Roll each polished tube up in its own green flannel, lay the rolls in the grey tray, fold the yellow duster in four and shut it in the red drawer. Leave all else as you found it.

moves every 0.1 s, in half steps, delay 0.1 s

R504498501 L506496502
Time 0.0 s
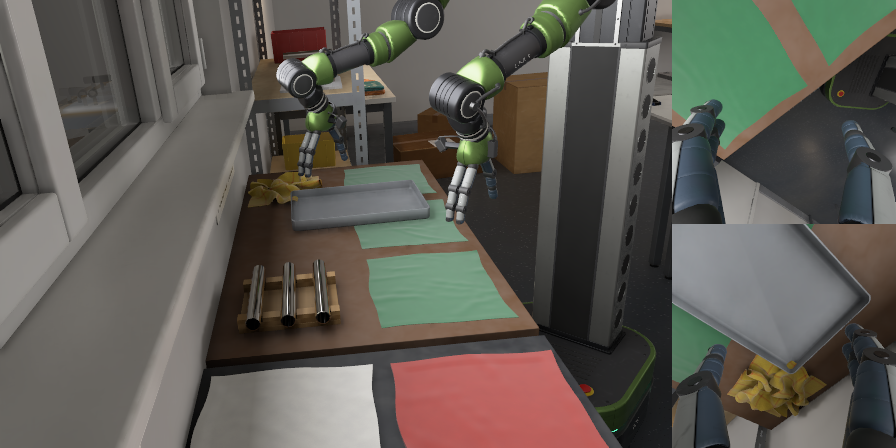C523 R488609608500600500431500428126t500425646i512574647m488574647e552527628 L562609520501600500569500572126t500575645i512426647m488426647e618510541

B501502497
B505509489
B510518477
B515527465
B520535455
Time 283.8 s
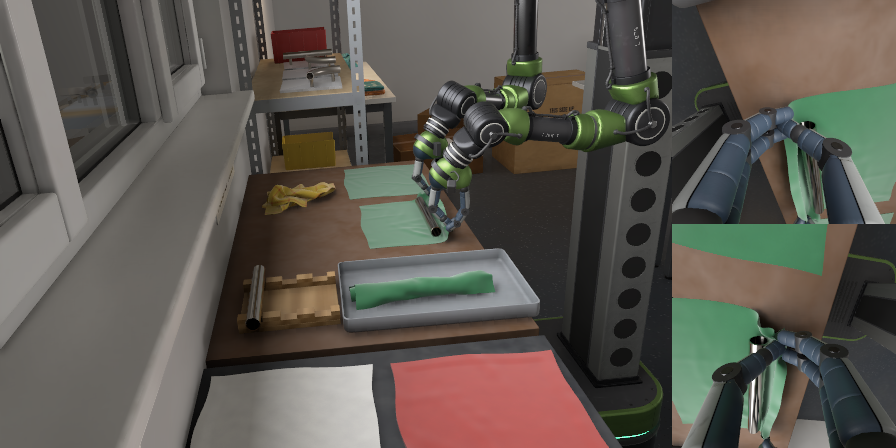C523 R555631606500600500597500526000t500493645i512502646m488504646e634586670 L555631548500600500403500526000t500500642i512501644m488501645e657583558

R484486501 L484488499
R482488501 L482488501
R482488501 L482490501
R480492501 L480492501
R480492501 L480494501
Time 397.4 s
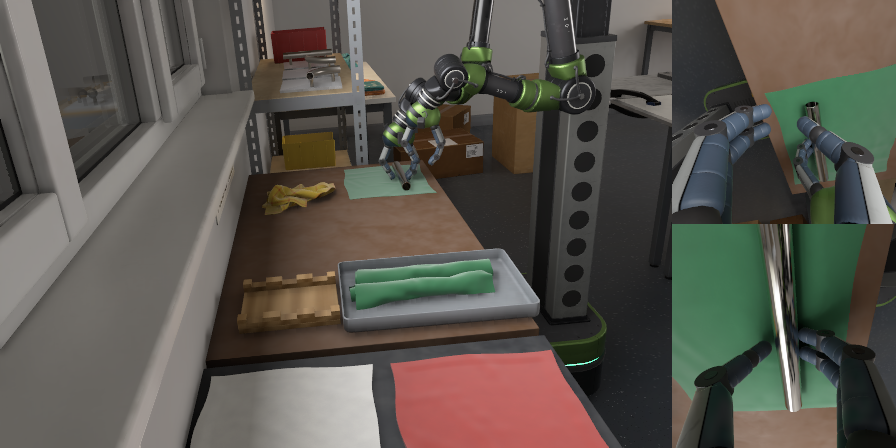C523 R542637658500600500600500501036t500474645i512527647m488527647e612584726 L554617629500600500405500531028t500523645i512478647m488478647e654583638

Rt500497500
hold
R502496500 Lt500498500i500502500m500502500
R502494500 L502500502t500493498i500505499m500505499
R502488500 L502504500t500497499i500502499m500502499
R502480500 L502510500500498500500t500501500i500500501m500500501
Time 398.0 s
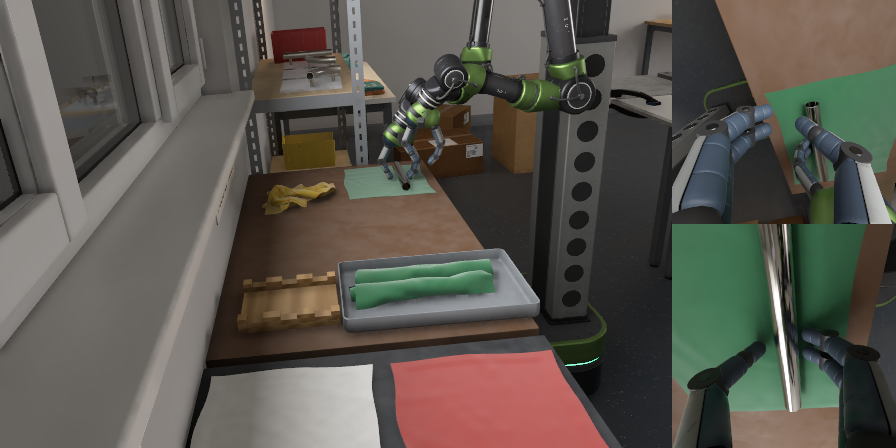C523 R542637658500600500600500501040t500471645i512528647m488528647e612584726 L554618629500600500405500531021t500519644i512481646m488481646e654583638

R502472500 L504514500t500503501i500499501m500498501
R502464500 L504516500
R504464504 L504518502500496500500
R506464510500498500500 L504520500
R511470522t500505500i500494499m500494499 L504520502
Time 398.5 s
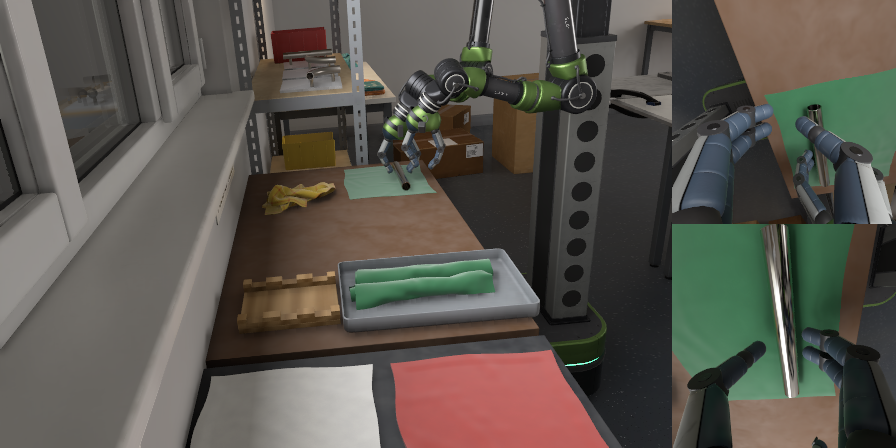C523 R542631658500600500600500501040t500471645i512528647m488528647e612584726 L555621629500600500404500530025t500522645i512480647m488479647e655583638

R517476538 L504520500500496502500
R525486553i500494500m500495500 L504520500
R530494567500498500500i500499500m500499500 L504522500500496500500
R534500575t500504499i500497499m500497499 L504520500
R536502579500498500500t500502500i500498500m500497500 L504520500
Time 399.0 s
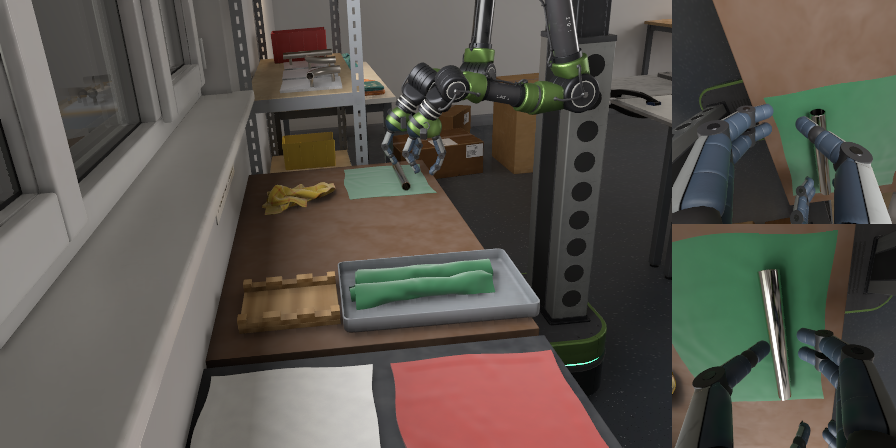C523 R546628667500600500600500502029t500477645i512522646m488523646e618586734 L555625629500600500404500527025t500522645i512480647m488479647e656582639

R536502581500498500500t500504499i500496499m500497499 L504520500500496500500
R536502579t500509497i500492498m500493498 L504522500
R534506573500498500500t500502500i500499500m500499500 L504522500
R530510563500498500500t500505499i500496500m500496500 L504520500498496502500
R525514551t500495502i500504501m500503501 L504520500
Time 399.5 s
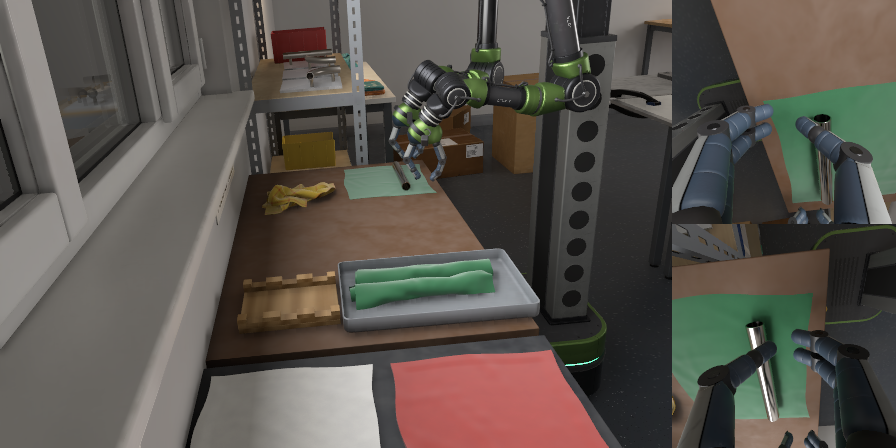C523 R552629682500600499600500503018t500483644i512517646m488518645e627586746 L556629628500600500403500526025t500522645i512480647m488479647e657582639

R517518536i500503501m500503501 L504520500
R511522524m500503501 L502520500500498500500
R508524516 L502520500500496500500
R506524510 L502520500
R506524508 L502520500
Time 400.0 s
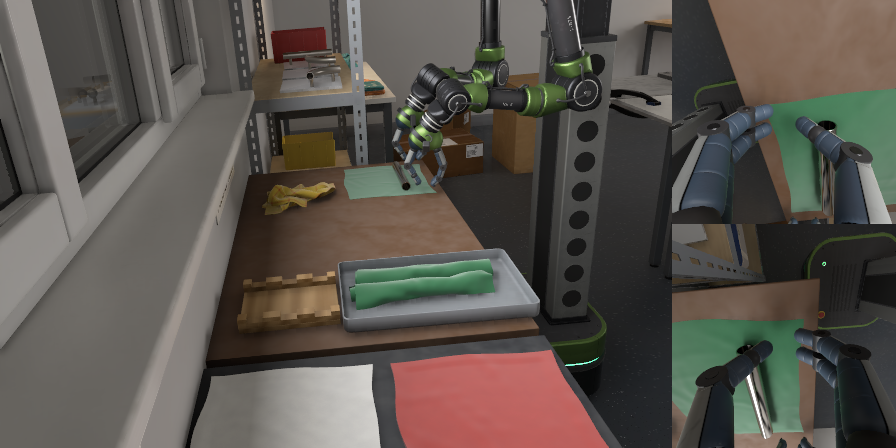C523 R555633687500600500600500504024t500479645i512520647m488520646e631586750 L556634628500600500403500523025t500522645i512480647m488479647e658582639

R506520508 L502516500500498500500
R504516506 L502510500
L502506500
hold
hold
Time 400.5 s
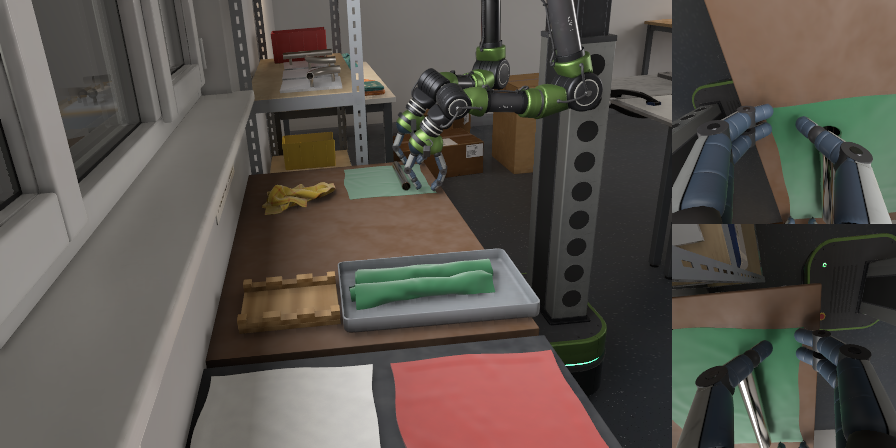C523 R555636688500600500600500504024t500479645i512520647m488520646e632586751 L556636628500600500403500522025t500522645i512480647m488479647e658582639

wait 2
R502502500 L502502500
R502506500 L502508500
R502510500 L502514500
R500512500 L502516502
R500512500 L502516502
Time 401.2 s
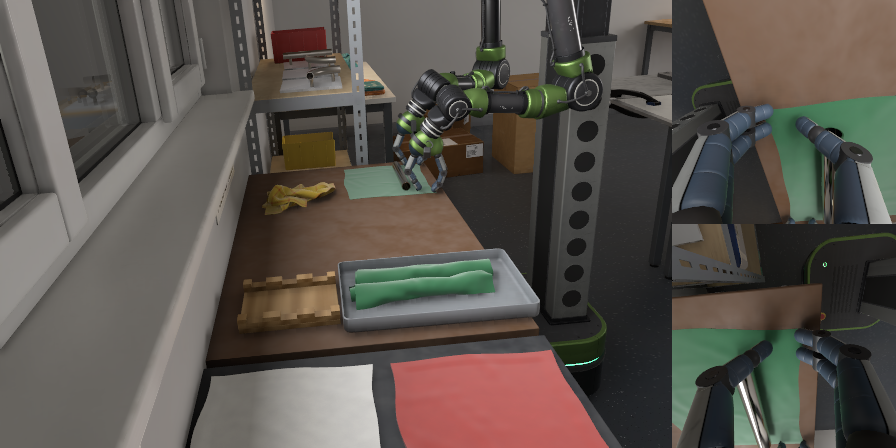C523 R555637688500600500600500504024t500479645i512520647m488520646e632586751 L556637628500600500403500522025t500522645i512480647m488479647e658582639

R500510500 L502516502
Ri500501500
L500512500i500499500
L500510500
Rm500501501
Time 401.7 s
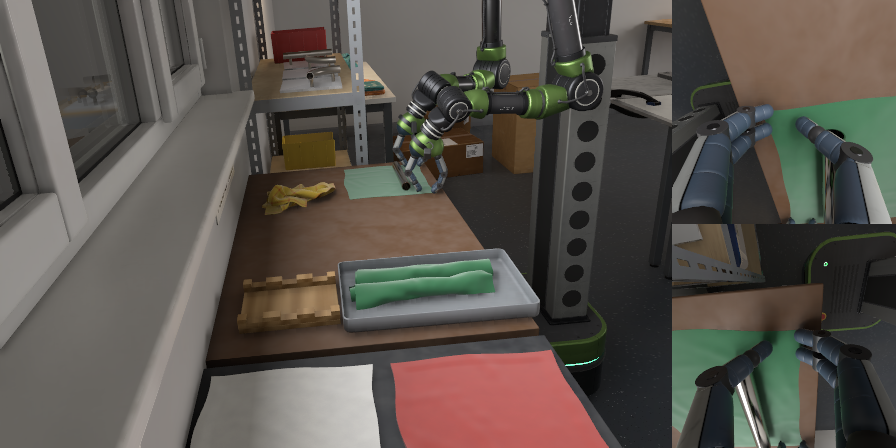C523 R555638688500600499600500504024t500479645i512520646m488520646e632586751 L556638628500600499403500522025t500521645i512480646m488480646e658582639

Rt500499501i500501501 Lt500500501
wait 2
R502506502t500504500i500496500m500496500 Lt500496500i500504500m500504500
Rt500505500 L502508500t500495500
R502504502i500496500m500495500 Li500505500
Rt500504500i500496500m500496500 L504506500t500496500i500504500m500503501
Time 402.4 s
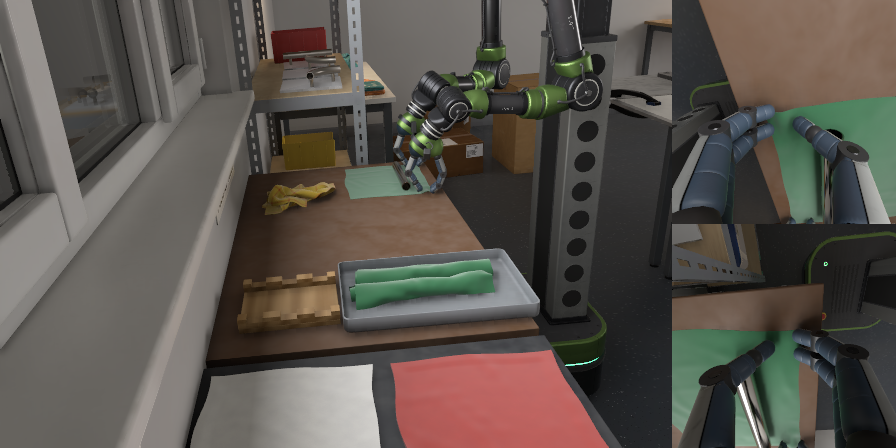C523 R555638688500600499600500504017t500483645i512516646m488516646e632586751 L556638628499600500403499522017t500517645i512483646m488483646e658582639

Rt500504500m500496500 L504506500t500496500i500504500m500503500
Rt500504500i500496500m500496500 Lt500496500i500504500m500503500
R502504500t500504500i500496500m500496500 Lt500496500i500504500m500504500
Rt500504500m500496500 Lt500496501i500504501m500503501
R502506500t500504501i500496501m500496501 Lt500496501i500504501m500503501
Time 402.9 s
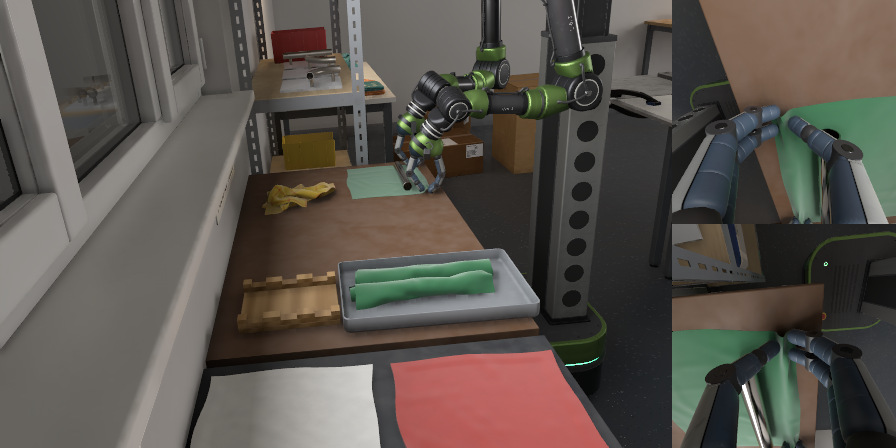C523 R555638688500600499600500504006t500488645i512511646m488511646e632586751 L556638628499600500403499522007t500512645i512488646m488488646e658582639

Rt500504501m500496501 L502508500t500496500i500505500m500504500
R502506502t500504500i500496500m500496500 Lt500495500i500506500m500505500
R502506502t500505500i500495500m500495500 L502508500t500495500i500506500m500505500
Rt500505500i500495500m500495500 Lt500501500i500505500
R502504502t500505500i500495500m500495500 Lt500502500i500506500m500504500
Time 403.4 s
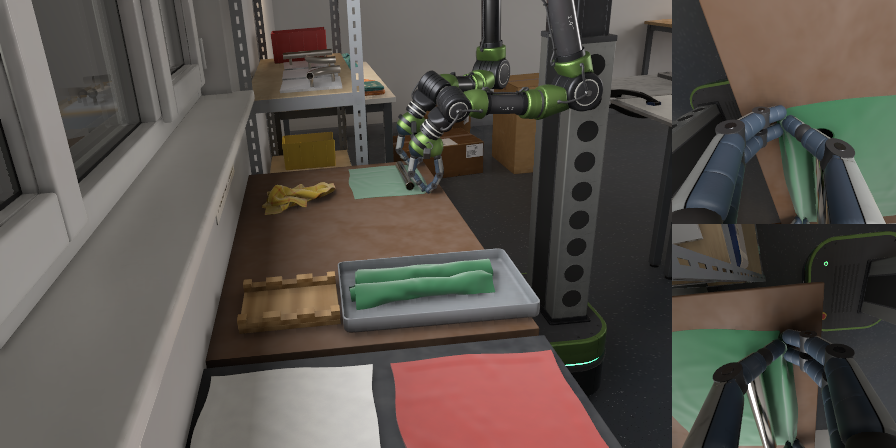C523 R555637688500600499600500504000t500493646i512507647m488506647e632586751 L556637628499600500403499522000t500507646i512494647m488493647e658582639

Rt500500499i500494500m500494500 Lm500505500
Rt500507497i500495498m500494498
Rt500519490i500486493m500486493 L500506500i500501499m500502500
Rt500529482i500479487m500479487 Lt500489495i500510495m500507496
R500504502t500532479i500476486m500476485 Lt500478488i500518490m500515491
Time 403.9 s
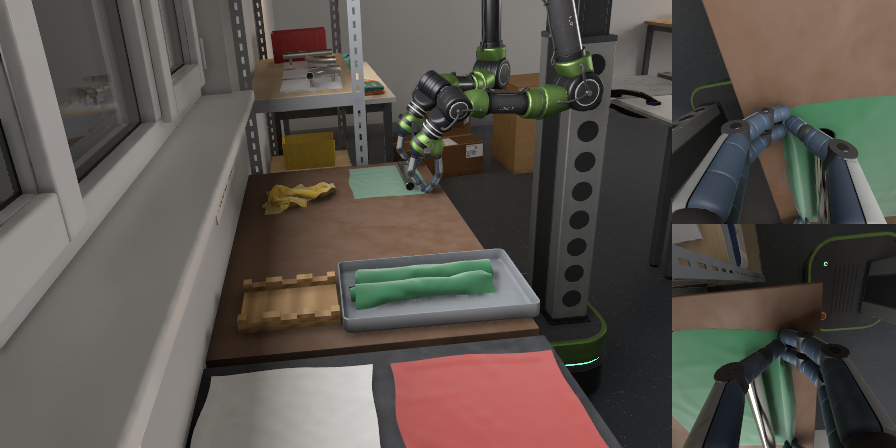C523 R555637688500600499600500504000t500493646i512504647m488503647e632586751 L556637628500600500403500522000t500509645i512498647m488497646e659582639

Lt500471482i500524486m500521487
R502504502i500477487m500477486 L502506500
Li500522487
hold
R502506504 L502508498
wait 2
R502504502
hold
R502506502
L502506498
hold
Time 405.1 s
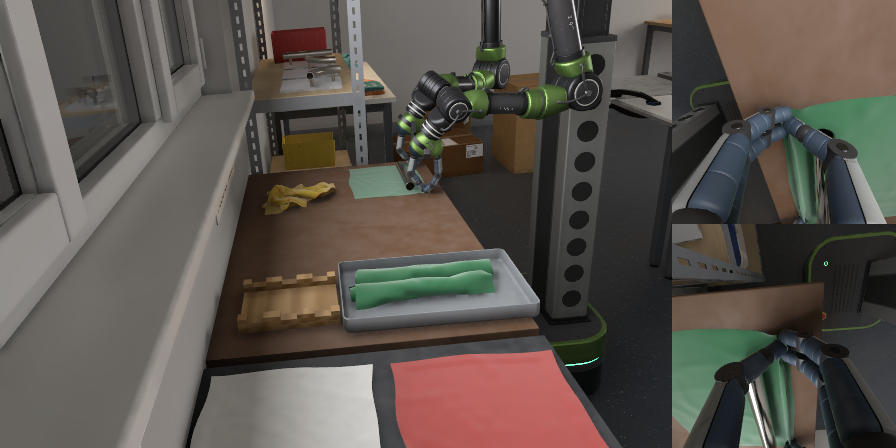C523 R555638688500600499600500504000t500494645i512504646m488503646e632586751 L556638628499600500403499522000t500507644i512500646m488498645e658582639

hold
R502504504 L502508500
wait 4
Rt500530481
hold
L502506498
R502502502 L502504498
R500500502 L502502498
R500496502 L500498498
R500490502 L500492498
R498486502 L498488500
R498484502 L498484500
R496484502 L496482500
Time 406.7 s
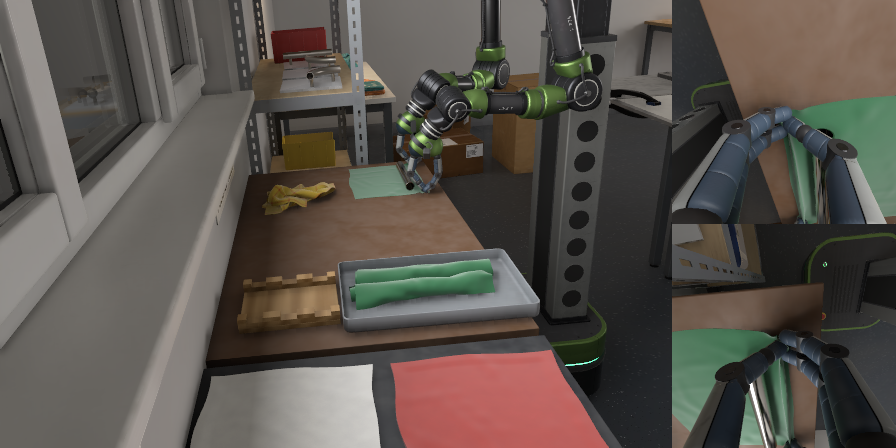C523 R555636688500600500600500504000t500495645i512504646m488503647e632586751 L556637628500600500403500522000t500507644i512500646m488498645e658582638

R494484502 L494482500
R492484502 L492482500
R490484502 L490484500
R490486502 L490486500
R488486500 L490488500
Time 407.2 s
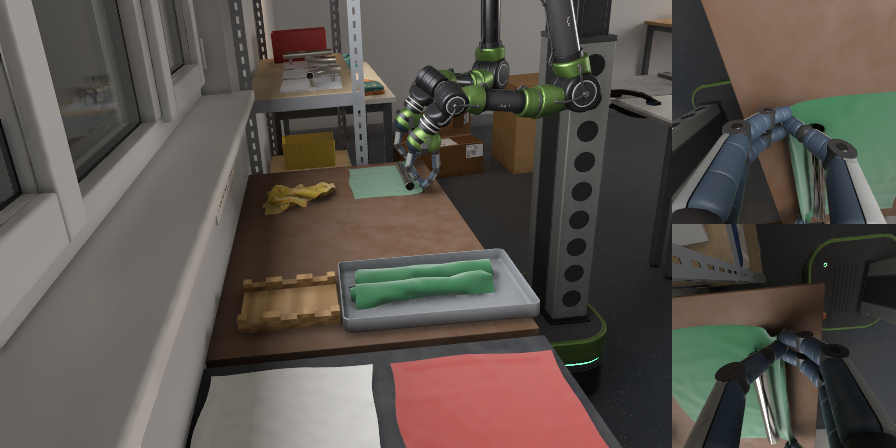C523 R553633688500600500600500504000t500495645i512504646m488503647e631586749 L554634628500600500403500522000t500507644i512500646m488498645e656582638

R488488500 L488488498
R488488500 L486488498
R486488500 L486488498
R488490502 L488490500
R488492502 L490492500
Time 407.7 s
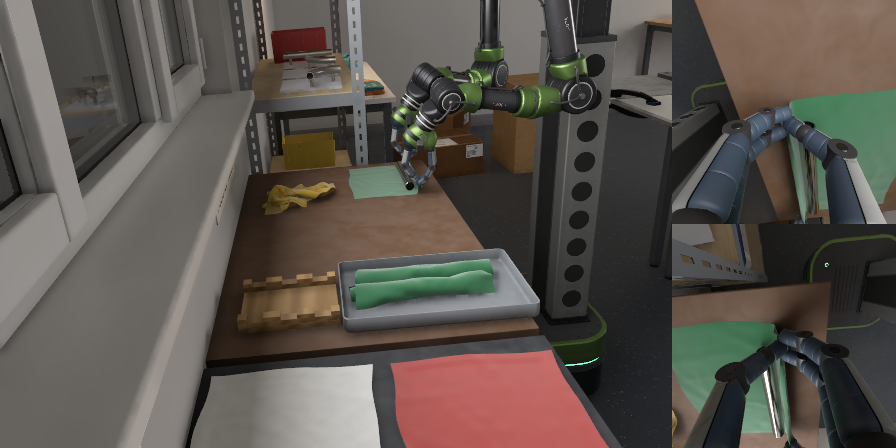C523 R550631688500600500600500504000t500495645i512504646m488503647e630586748 L551631628500600500403500522000t500507644i512500646m488498645e653583637

R492494502 L490492500
R494494502
R496496502 L496496500
hold
hold
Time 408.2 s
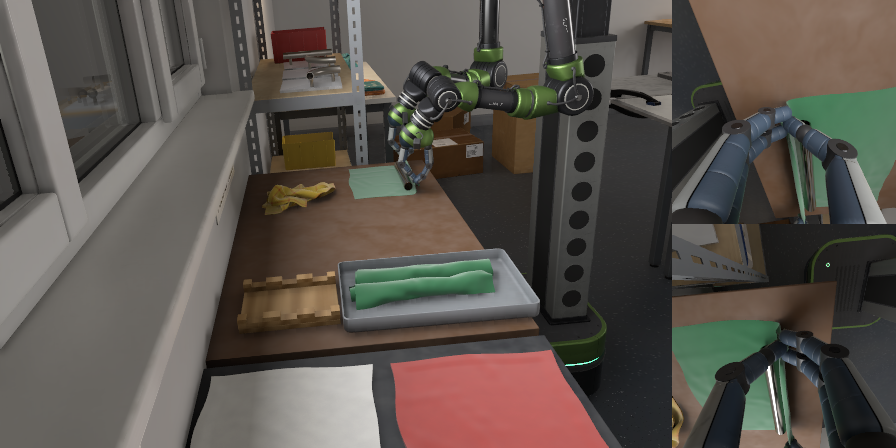C523 R549630688500600500600500504000t500495645i512504646m488503647e629586747 L550630628500600500403500522000t500507644i512500646m488498645e652584637

hold
hold
hold
hold
hold
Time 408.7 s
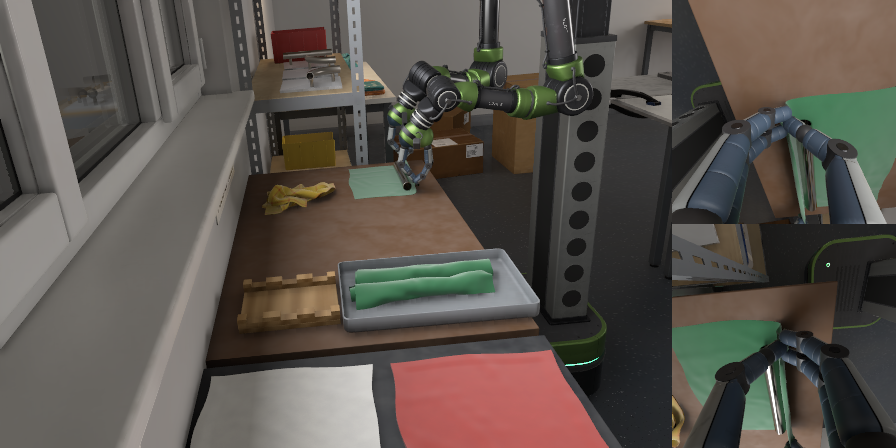C523 R548630688500600500600500504000t500495645i512504646m488503647e629586747 L550630628500600500403500522000t500507644i512500646m488498645e652584637

hold
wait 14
R500498500 L500498500
R498498500 L498498500
R496498500 L494498500
R492498500 L492498500
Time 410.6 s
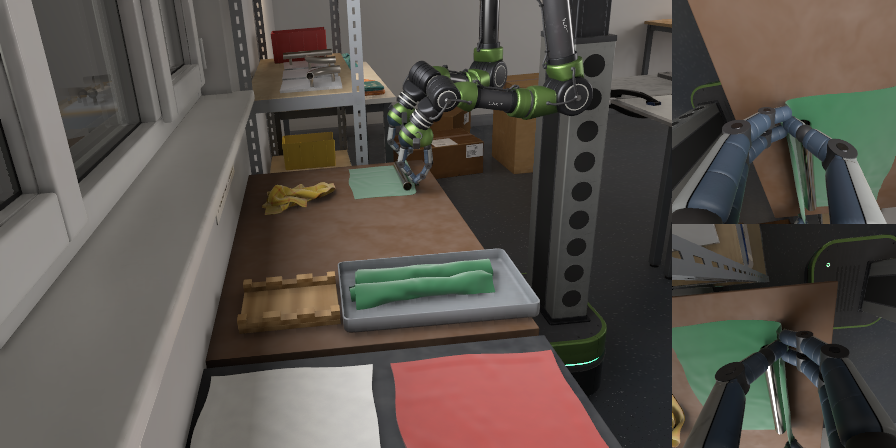C523 R548630688500600500600500504000t500495645i512504646m488503647e628586747 L549630628500600500403500522000t500507644i512500646m488498645e651584637

R488496500500502502500 L490496500
R486496500500504502500 L488496500
R486496502 L486496500
R484496502502504500500 L484496500
R484498502502504500500 L484496500
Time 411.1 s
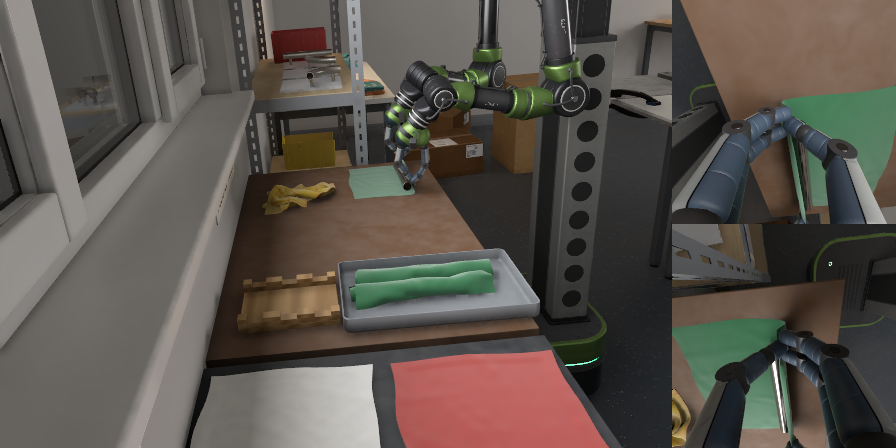C523 R545629688500600500600500502000t500495645i512504646m488503647e627586745 L546630628500600500403500522000t500507644i512500646m488498645e648584636

R484498500 L484496500
R486500500 L486498500
R486500502500502500500 L486498500
R486500502 L486500500
R486500502 L486502500
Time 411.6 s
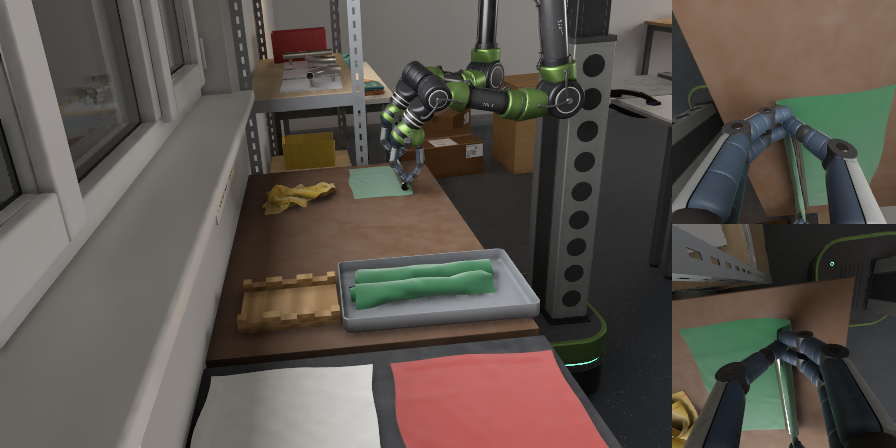C523 R542630688500600501600500501000t500495645i512504646m488503647e624586743 L543629628500600500403500522000t500507644i512500646m488498645e645585636

R486502500500502500500 L486502500
R488502500 L486502500
R488502500 L486500500
R488502502 L488502500
R488502502 L488502500
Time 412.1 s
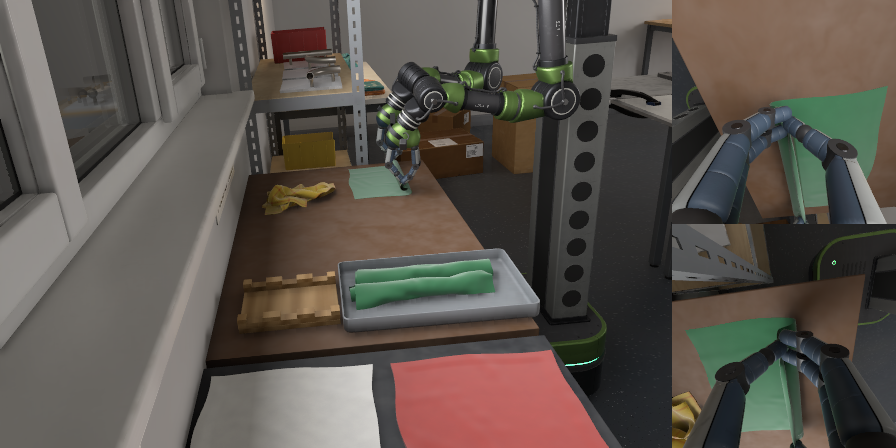C523 R539630687500600500600500500000t500495645i512504646m488503647e623586741 L540630628500600500403500522000t500507644i512500646m488498645e642585635

R488502502 L490502500
R490504502 L490502500
R490504502 L490504500
R490504500 L490504500
R490504500 L490506500
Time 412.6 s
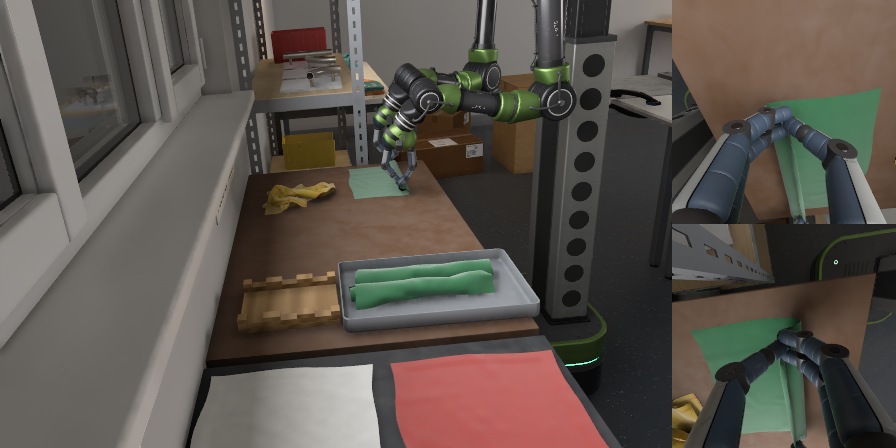C523 R537631687500600501600500500000t500495645i512504646m488503647e621586740 L538631628500600500403500522000t500507644i512500646m488498645e640586635

R490504500 L492506500
R492506502 L492506500
R492506502 L492504500
R492506502 L492504500
R492506502 L492506500
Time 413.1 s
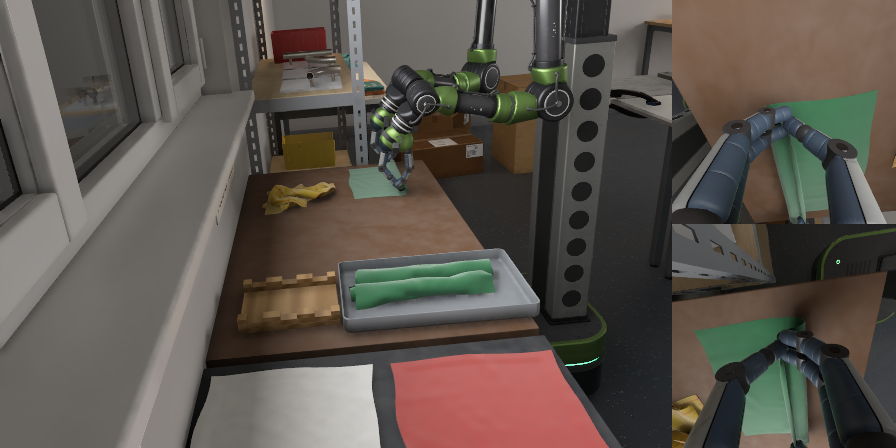C523 R535632687500600500600500500000t500495645i512504646m488503647e620586740 L536632628500600500403500522000t500507644i512500646m488498645e638586635

R492506502 L492506498
R494508500 L492506498
R494508500 L492508498
R494510500 L494508500
R494508502500502502500 L496510500
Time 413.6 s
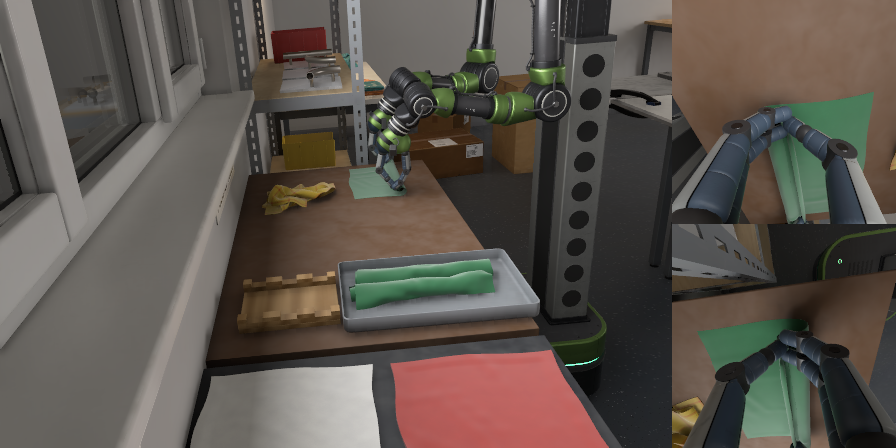C523 R533634687500600500600500500000t500495645i512504646m488503647e619586739 L534634628500600500403500522000t500507644i512500646m488498645e636586635

R496510502 L496510500
R496510502 L496510500
R498510502500500500500 L496508500
R496508502 L498508500
R498508502 L498506500
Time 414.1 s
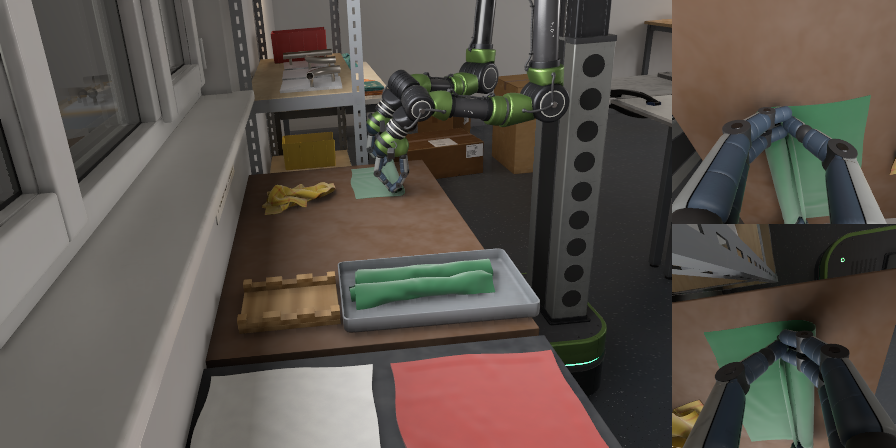C523 R532635687500600500600500499000t500495645i512504646m488503647e618586739 L533635628500600500403500522000t500507644i512500646m488498645e635586635

hold
hold
hold
R502504500
hold
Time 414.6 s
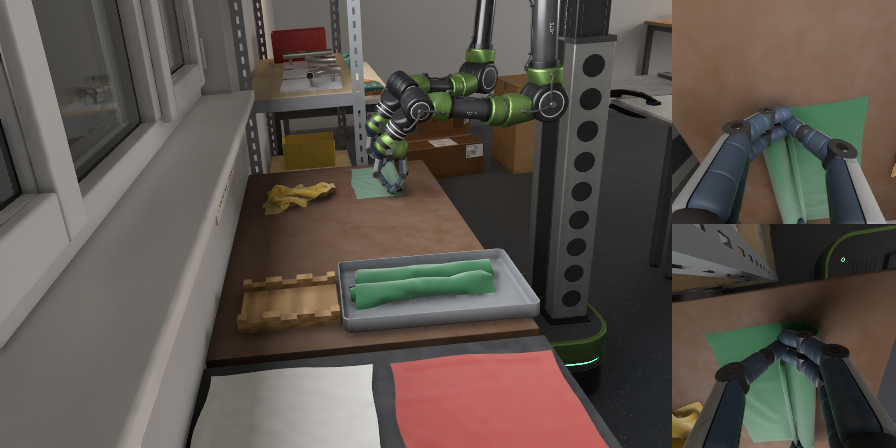C523 R531635687500600500600500499000t500495645i512504646m488503647e618586738 L532636628500600500403500522000t500507644i512500646m488498645e635586634

hold
hold
hold
hold
L502500500
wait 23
R502498500500500500500
hold
hold
hold
hold
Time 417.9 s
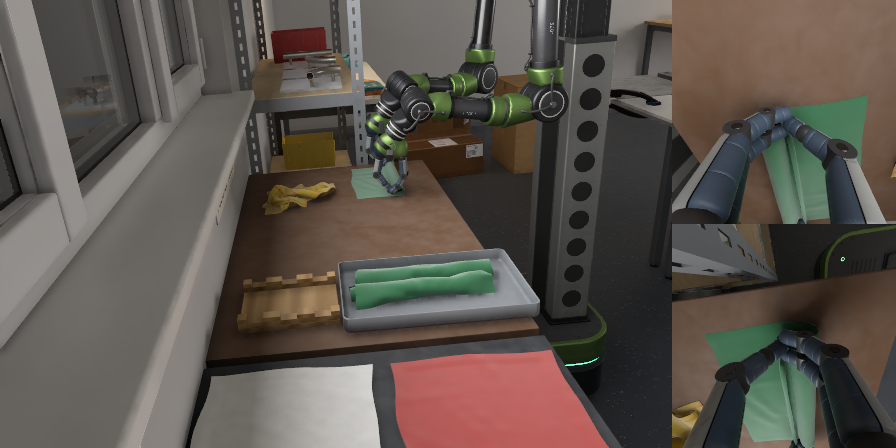C523 R531635687500600500600500499000t500495645i512504646m488503647e618586738 L532636628500600500403500522000t500507644i512500646m488498645e635586634

Rt500525484i500481489m500481489 Lt500477486i500518489m500517490
Rt500510493i500494495m500494495 Lt500490494i500504495m500505496
Rt500494499i500507499m500508499 Lt500504500i500490500m500491500
Rt500489500i500511500m500511500 Lt500509502i500486501m500488502
Rt500487502i500512501m500512501 Lt500511502i500485501m500487502
Rt500491501i500508501m500511501 Lt500508502i500491501
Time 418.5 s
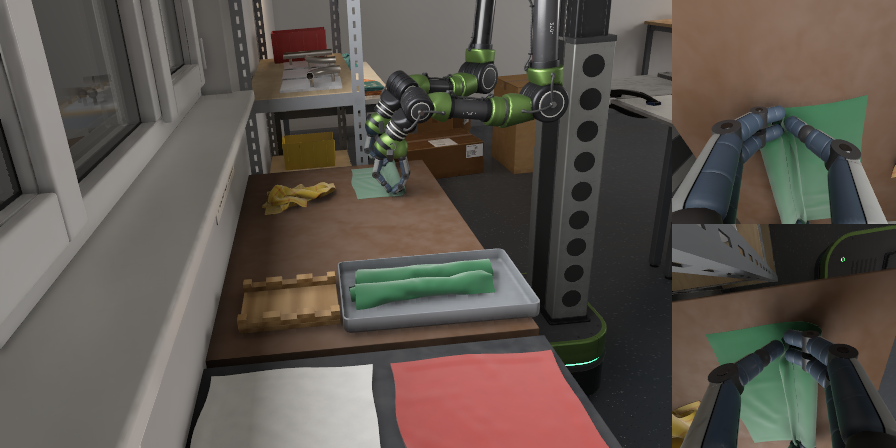C523 R531635687500600500600500499009t500486645i512513646m488512646e618586738 L532636627500600500403500522009t500514645i512488646m488488646e635586635

Rt500497501i500503501m500508501 Lt500503500i500497500m500497500
Lt500499500
R502500502t500501500i500499500 L500498500t500499500
R502502502
R500500502500502500500t500501500m500500501 L498496498
R498496502502504500500m500498500 L498494498
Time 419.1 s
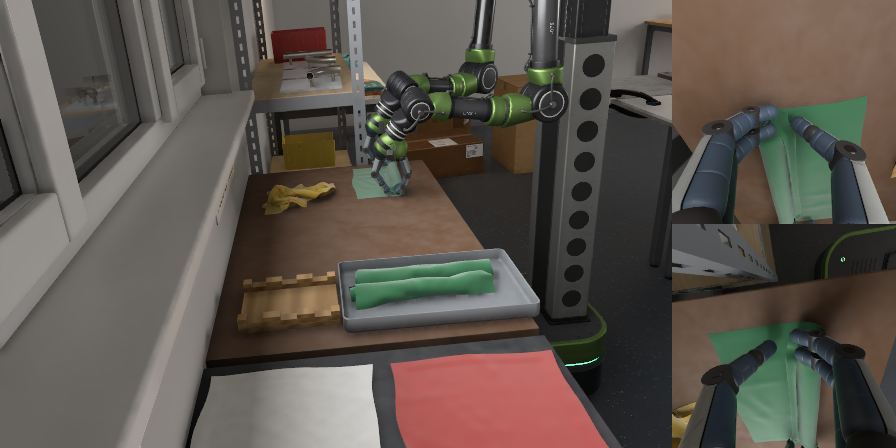C523 R531636687500600500600500499017t500483645i512515647m488519647e618586738 L532636627500600500403500522015t500516645i512485646m488485646e635586634

R496490502502506500500m500496500 L496492496
R496484502500508500500t500499500i500501500m500498499 L496492496
R498480502500508500500t500492500i500508500m500505500 L496490496
R498476502 L496490496
R500472502500504500500i500506500 L494488496
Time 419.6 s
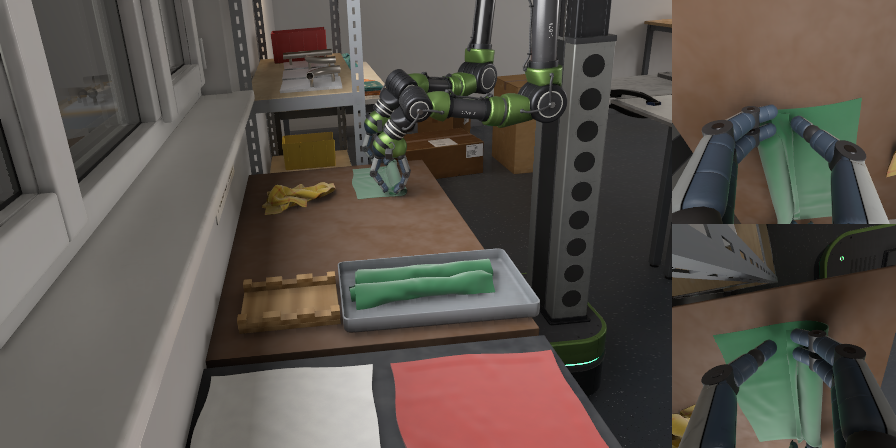C523 R531634687500600500600500495022t500480646i512519647m488519647e617586738 L531635627500600500403500522015t500516645i512485646m488485646e634586634

R504468502 L494488496t500501500i500499500m500499500
R508466502 L496484496t500510500i500491500m500491500
R512466504 L498480496t500518500i500482500m500482500
R518468506t500491500i500509500m500509500 L498474496t500525500i500475500m500475500
R526470511t500487500i500513500m500514500 L500470496t500527500i500472500m500472500
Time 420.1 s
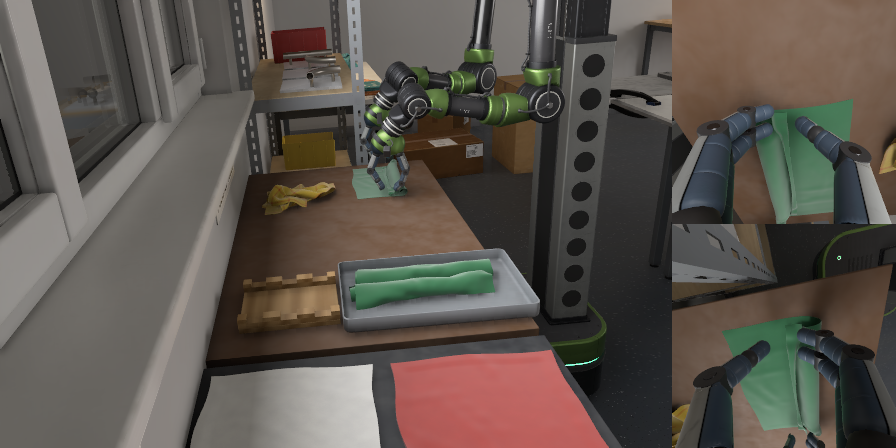C523 R531628688500600500600500494030t500476646i512523647m488523647e617586738 L530632626500600500403500522037t500528646i512474646m488474647e632586634

R532474513500498500500i500512500 L502468496t500528500i500472500m500472500
R538476517 L502466496t500528500i500474500m500474500
R541478519500496500500 L502464496t500525500i500474500m500474500
R541478519 L502464496
R539480519500496500500 L502466496t500509499i500490499m500490499
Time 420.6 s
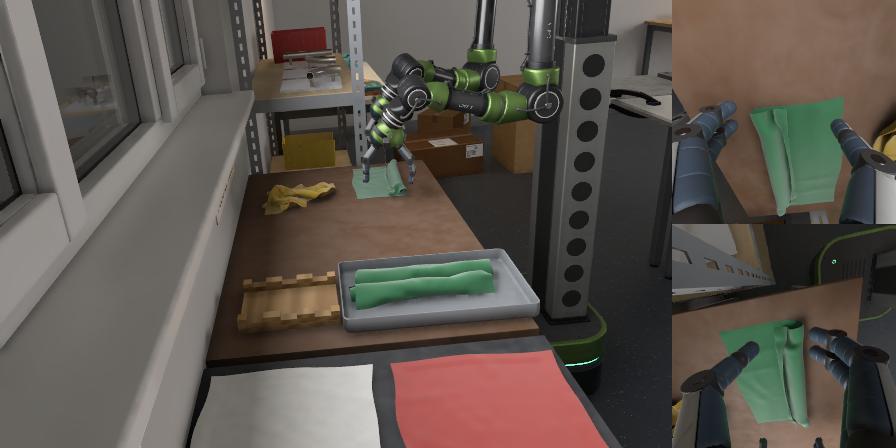C523 R537623690500600500600500495055t500463646i512535647m488536647e622586741 L530626625500600500403500522121t500570646i512432647m488432647e631586634

R538482517 L502468496
R532484515 L502474498
R524488511 L502480498
R516492506 L502488500
L502492500
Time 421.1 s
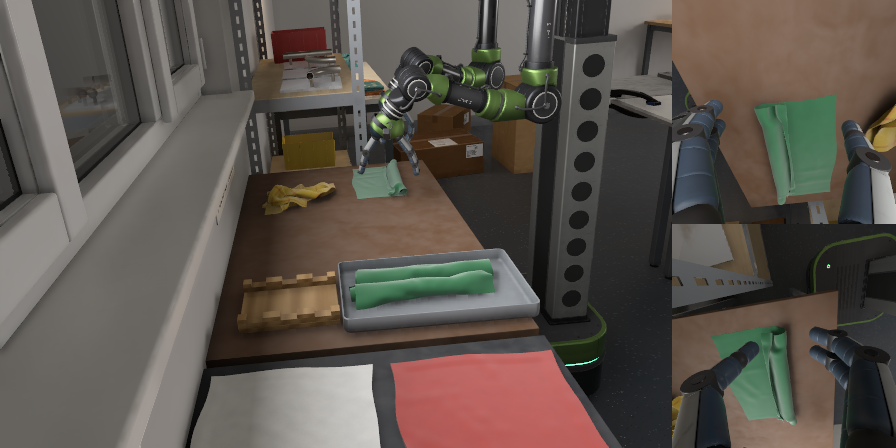C523 R543620693500600500600500496056t500463646i512536647m488536647e626586745 L530621624500600500403500522126t500575646i512426646m488426647e630586634

hold
hold
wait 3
L502498502500504502500
L502496504498508504500
L504492508498516508500
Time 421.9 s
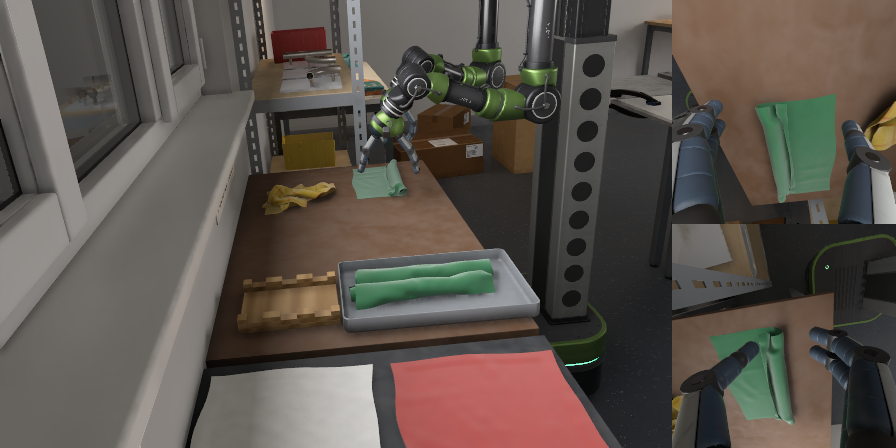C523 R544619693500600500600500496056t500463646i512536647m488536647e627586745 L530620624500600500403500523126t500575646i512426646m488426647e630586634

L506490510496524510500
L508488514494532514500
L508486516494538516500
L508484518492542518500
L507482520491544520500
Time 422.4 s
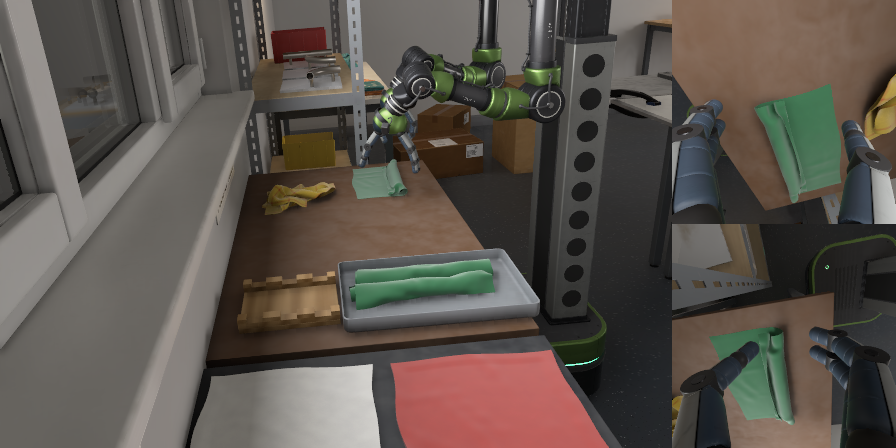C523 R544619693500600500600500496056t500463646i512536647m488536647e627586745 L531618626492600497409494541126t500575646i512426646m488426646e634586635

L509484520491546520500
L507482520491546520500
L510484518491546520500
L508482518491544520500
L508484518491544520500
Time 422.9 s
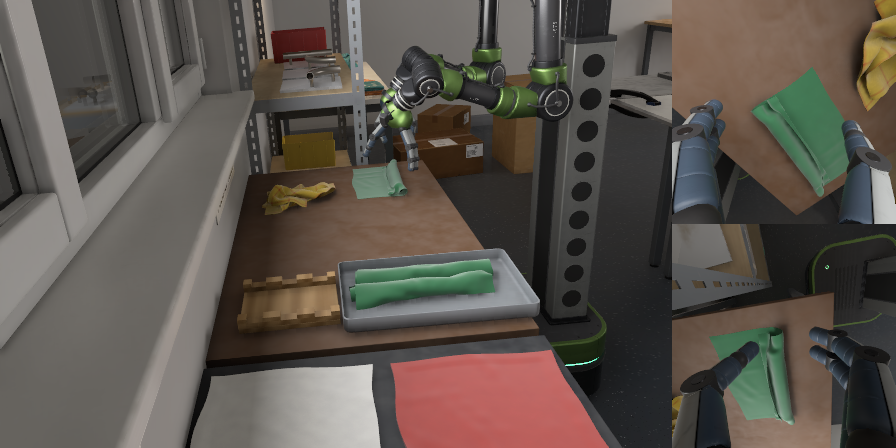C523 R544619693500600500600500496056t500463646i512536647m488536647e627586745 L532615630478597496427486567126t500575646i512426646m488426646e640586636

L509486520491542520500
L509490524489540522500
L511494526487538526500
L511500530483534530500
L513504532481530533500
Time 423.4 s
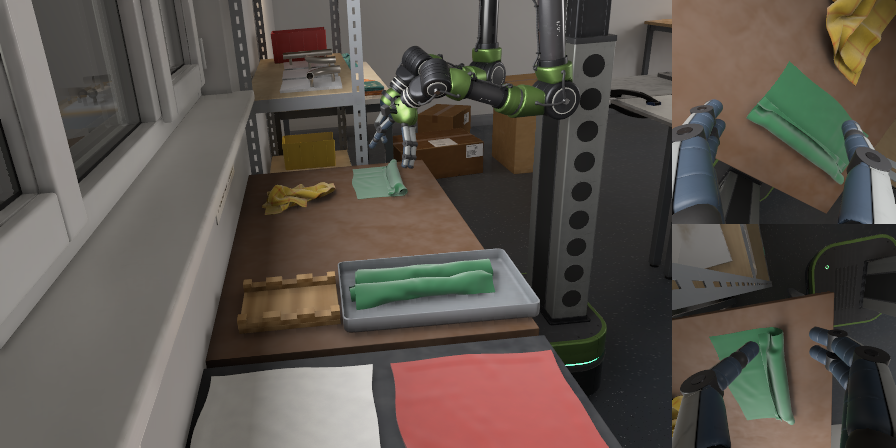C523 R544619693500600500600500496056t500463646i512536647m488536647e627586745 L533613634463593497450483585126t500575646i512426646m488426646e646585637

L513508534479526535500
L513508534479524537500
L513510534479524537500
L513510534479524537500
L513512534479524537500
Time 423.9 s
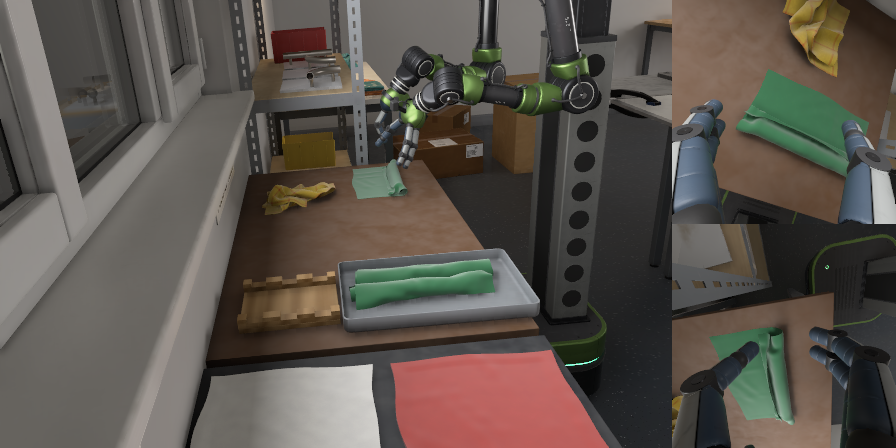C523 R544619693500600500600500496056t500463646i512536647m488536647e626586745 L534615640441581493470486594126t500575646i512426646m488426646e659581637

L513512534477524537500
L513512534477524537500
L513512534477524537500
L511514534479524539500
L511520534481522539500
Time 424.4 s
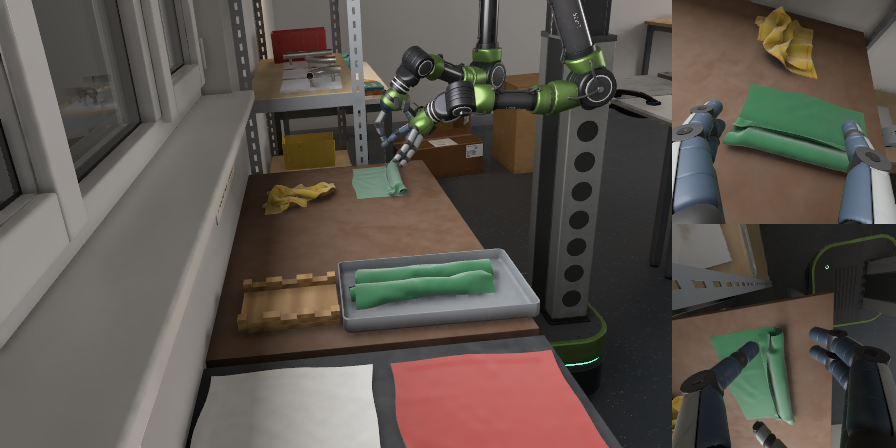C523 R544619693500600500600500496056t500463646i512536647m488536647e626586745 L536617647422562494488496599126t500575646i512426646m488426646e668578634

L511528534483520542500
L511536532485516544500
L509544530489514544500
L509548526491512542500
L507546524491510538500
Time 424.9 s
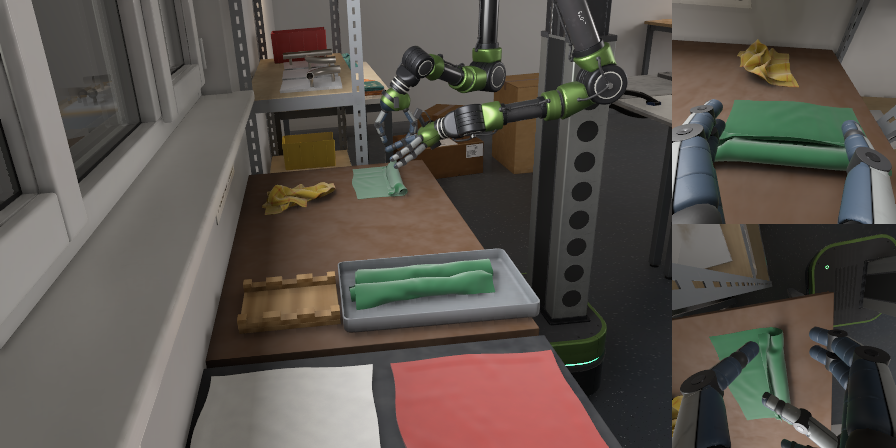C523 R544619693500600500600500496056t500463646i512536647m488536647e626586745 L537622654407538499501504600126t500575646i512426646m488426646e671576630

L506540518493506530500
L506532512495504522500
L504524506
hold
L502508502
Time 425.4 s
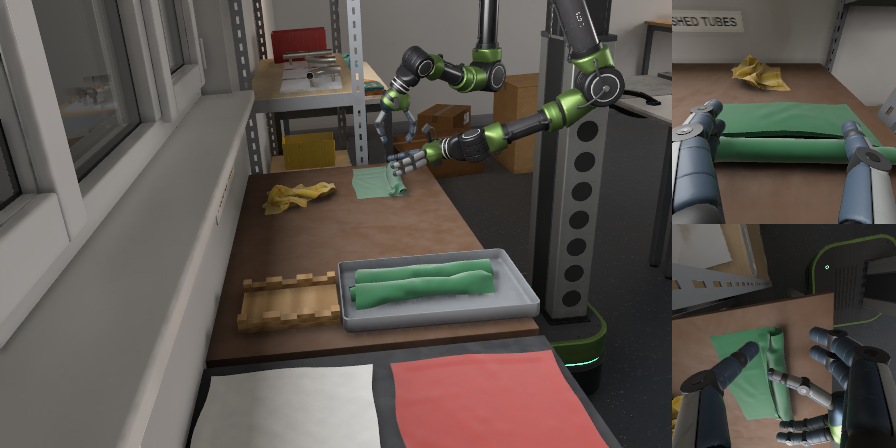C523 R544619693500600500600500496056t500463646i512536647m488536647e626586745 L538629657402522502504508600126t500575646i512426646m488426646e668578629

hold
hold
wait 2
L500502500
hold
L500504500
